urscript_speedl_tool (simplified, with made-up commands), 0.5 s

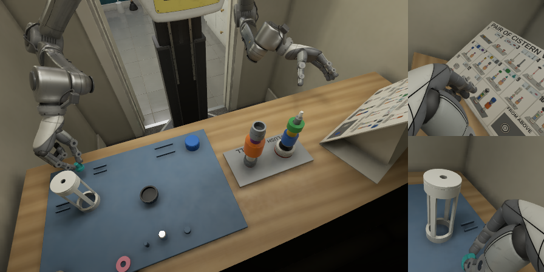R -399 525 316, 29 94 -17, -50 -1 -87, 0, tips 16 38 134, 18 61 135, 7 47 74, -11 43 65. L 374 466 603, 23 46 -86, -97 0 -26, 104, tips 9 10 133, 25 -112 135, 6 -113 135, -11 -113 131. Base. Camera 600, -3 79 61, 100 3 0

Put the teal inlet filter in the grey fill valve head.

right: speedl(in_tool([0.250, -0.083, -0.021, 0.21, 0.00, -0.56]), a=5)
right: rq_move(255)
right: set_thumb([0.000, 0.000, -0.002])
right: set_index([0.000, 0.000, 0.000])
right: set_middle([0.000, 0.001, -0.008])
right: set_ring([0.000, 0.002, -0.006])
left: speedl(in_tool([0.000, 0.000, 0.000, 0.00, 0.00, 0.00]), a=5)
left: rq_move(0)
left: set_thumb([0.000, 0.000, 0.000])
left: set_index([0.000, 0.000, 0.000])
left: set_middle([0.000, 0.000, 0.000])
left: set_ring([0.000, 0.000, 0.000])
set_base([0.000, 0.000, 0.000])
